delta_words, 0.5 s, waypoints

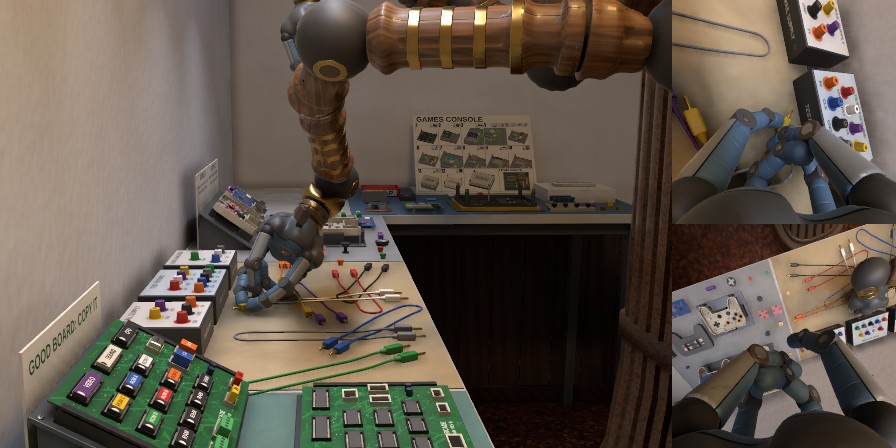R -45 17 1674, 8 99 -13, -87 0 -49, 0, tips 0 20 149, 20 0 179, 0 -23 109, -19 0 179. L -147 366 1265, -53 67 -53, -48 -74 -47, 0, tips 0 -19 151, 13 0 176, 0 23 111, -13 0 176. Base. Camera 383, 0 18 98, 100 0 0

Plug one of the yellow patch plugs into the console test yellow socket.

Rt500506494i501500500m500498504r499500500 L right 1 up 39 away 1 tipaway 3 ccw 5 tipright 3t500493492i481500488m500503503r519500488 B500500500
